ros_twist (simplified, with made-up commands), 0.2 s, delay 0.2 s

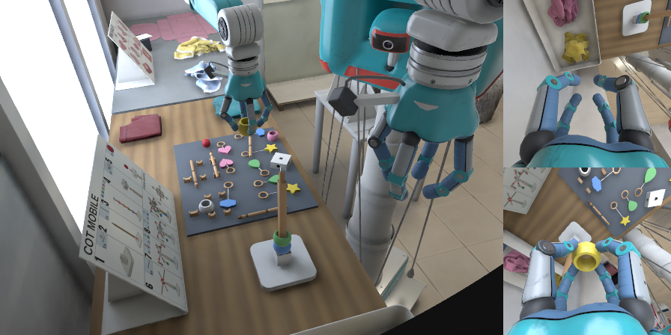R 462 -144 349, -1 -1 -100, -83 55 0, 38, tips 0 -27 122, 25 0 122, 0 24 122, -26 0 122. L 604 256 495, 0 0 -100, 0 -100 0, 30, tips 0 22 123, 22 0 123, 0 -22 123, -22 0 123. Base. Camera 946 348 771, -55 -56 -62, -68 73 -6

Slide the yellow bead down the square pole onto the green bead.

right_twist: {linear: {x: 0.066, y: 0.206, z: 0.028}, angular: {x: -0.02, y: 0.01, z: 0.49}}
right_gripper: {position: 0.023}
right_thumb: {thumb_x: 0.000, thumb_y: 0.000, thumb_z: 0.000}
right_index: {index_x: 0.000, index_y: -0.005, index_z: 0.001}
right_middle: {middle_x: 0.000, middle_y: 0.000, middle_z: 0.000}
right_ring: {ring_x: 0.000, ring_y: -0.005, ring_z: 0.000}
left_twist: {linear: {x: 0.000, y: 0.000, z: 0.000}, angular: {x: 0.00, y: 0.00, z: 0.00}}
left_gripper: {position: 0.030}
left_thumb: {thumb_x: 0.000, thumb_y: 0.000, thumb_z: 0.000}
left_index: {index_x: 0.000, index_y: 0.000, index_z: 0.000}
left_middle: {middle_x: 0.000, middle_y: 0.000, middle_z: 0.000}
left_ring: {ring_x: 0.000, ring_y: 0.000, ring_z: 0.000}
cmd_vel: {linear: {x: 0.000, y: 0.000}, angular: {z: 0.00}}
